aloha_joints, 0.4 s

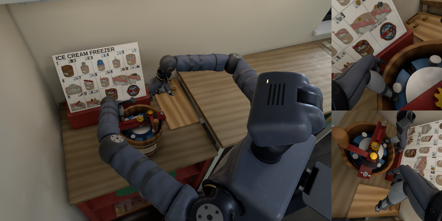R joints 82 40 -79 96 75 -85 11, 546 -175 263, -21 -36 -91, 70 60 -40, 69, tips 15 -11 123, 15 104 124, 6 44 74, -10 40 66, -21 39 60. L joints 87 4 -120 46 122 -37 -3, 674 -14 143, -19 -5 -98, -79 60 12, 72, tips 15 13 123, 15 -104 124, 6 -44 74, -9 -40 66, -21 -39 60. Torso joints 725. Base. Camera 101 396 1063, 36 -51 -78, -76 -64 6
[1.525, 0.078, -2.097, 0.805, 2.122, -0.640, -0.054, 0.75, 0.015, 0.013, 0.123, 0.015, -0.104, 0.124, 0.006, -0.044, 0.074, -0.009, -0.040, 0.066, -0.021, -0.039, 0.060, 1.428, 0.690, -1.380, 1.678, 1.303, -1.482, 0.190, 0.72, 0.015, -0.011, 0.123, 0.015, 0.104, 0.124, 0.006, 0.044, 0.074, -0.010, 0.040, 0.066, -0.021, 0.039, 0.060, 0.725, 0.000, 0.000, 0.000]

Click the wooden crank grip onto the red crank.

[1.519, 0.077, -2.099, 0.809, 2.117, -0.628, -0.050, 0.59, 0.015, 0.007, 0.124, 0.015, -0.103, 0.125, 0.006, -0.043, 0.075, -0.010, -0.040, 0.066, -0.021, -0.039, 0.060, 1.428, 0.689, -1.379, 1.675, 1.304, -1.482, 0.188, 0.73, 0.015, -0.010, 0.124, 0.015, 0.105, 0.124, 0.006, 0.044, 0.074, -0.010, 0.041, 0.065, -0.021, 0.039, 0.060, 0.725, 0.000, 0.000, 0.000]
